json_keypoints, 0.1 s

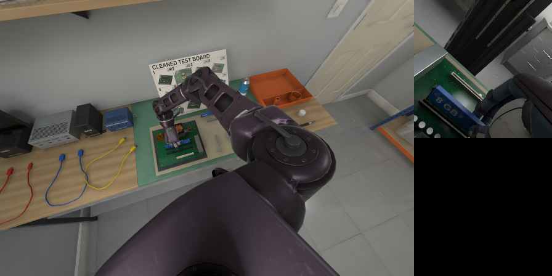R 433 -141 67, 0 0 -100, -91 41 0, 2, tips 13 32 104, 20 47 105, 5 47 105, -8 35 48, -18 34 44. Base. Head -42 62. Camera 100 -45 702, 35 -32 -88, -67 -74 0
{"arm": {"points": [433.6, -141.3, 186.8, 442.9, -145.4, 66.7, 423.2, -136.6, 66.8], "thumb": [12.7, 32.4, 104.4], "index": [19.7, 46.7, 105.1], "middle": [4.8, 46.5, 105.3], "ring": [-8.1, 34.6, 47.8], "little": [-18.1, 34.2, 43.6]}, "base": [0.0, 0.0, 0.000], "head": [-0.732, 1.077]}

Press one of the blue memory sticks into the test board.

{"arm": {"points": [433.4, -141.3, 187.1, 442.3, -145.4, 67.0, 424.1, -137.2, 67.1], "thumb": [14.3, 47.0, 98.3], "index": [18.4, 39.6, 102.4], "middle": [4.4, 39.0, 101.5], "ring": [-8.2, 34.3, 48.3], "little": [-17.9, 34.2, 43.6]}, "base": [0.1, 0.0, 0.000]}
